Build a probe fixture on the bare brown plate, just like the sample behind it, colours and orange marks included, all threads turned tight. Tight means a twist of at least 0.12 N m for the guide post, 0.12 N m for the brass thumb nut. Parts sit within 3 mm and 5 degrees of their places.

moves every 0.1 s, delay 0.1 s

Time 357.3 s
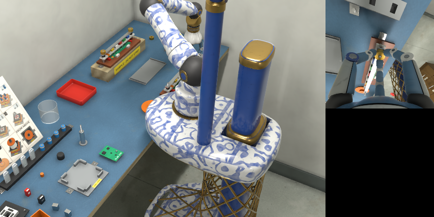C540 R535801705500600500559500419020t500483647i516510646m484509647e487705648

R501500500500559499500
R501500500499558499500
R501500500499556500500e495512501
R501500500500546500500
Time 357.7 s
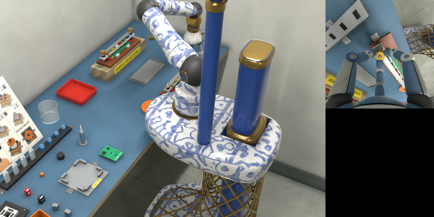C540 R535801705500600500478500402020t500483647i516510646m484509647e484711648

R501500500500533500500
R501500500500517500500
R501500500500506500500
hold
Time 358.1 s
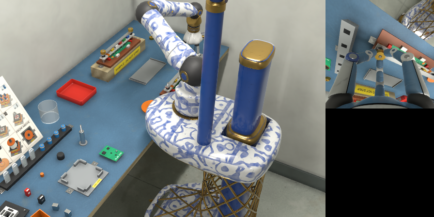C540 R535801705500600500449500414020t500483647i516510646m484509647e484712648

hold
R500500500500501499500t500508496i491494496m511493494
R500500500500502499500t500503499i497498499m504497498
R501500500500502500500t500499500i501500500m499500500
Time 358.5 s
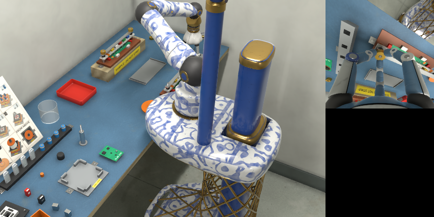C540 R535801705500600500447501415021t500483647i516510646m484509647e483712648

R501500500t500499500i501501500m499501500
Rt500498500i501501500m499501500
Rt500498500i502501500m498501500
Rt500493500i505502500m495502500
R500500500500494500500i505502500m495502499
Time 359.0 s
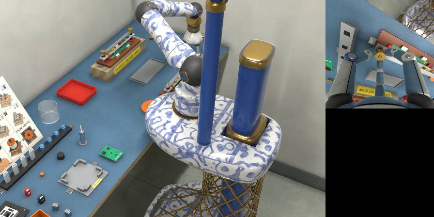C540 R535801705500600500447500415026t500480647i518512646m481511647e483712648

R500500500500483500500i503501500m497501499
R500500500500468500500e502497500
R500500500500453500500
R499499500500444500500
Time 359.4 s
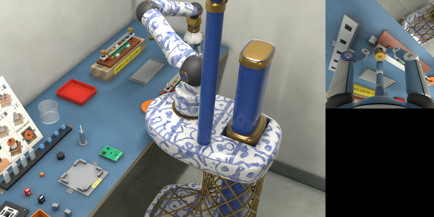C540 R535801705500600500477500403035t500474647i522513646m478513646e485710648

R499499499500441500500e506489500
R500500499500441500500
R500500500500440500500
R501499500500440500500e509488500
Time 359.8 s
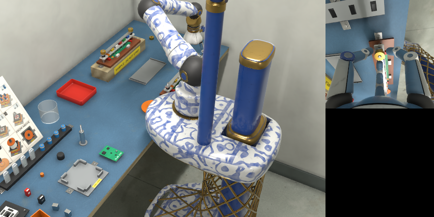C540 R535801705500600500559500419035t500474647i522513646m478513646e488705648

R500499500500440501500
R500500500500441501500
R500500500500441500500e510488499
R500499500501440500500
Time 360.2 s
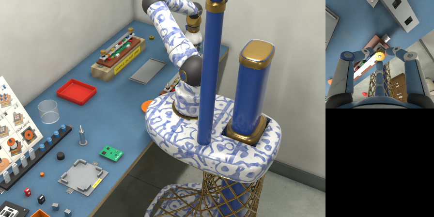C540 R535801705500600500600500494035t500474647i522513646m478513646e492700648

R499499500500440501500
R500499500500440501500e513488500
R500500500500441500500
R500500500500440500500
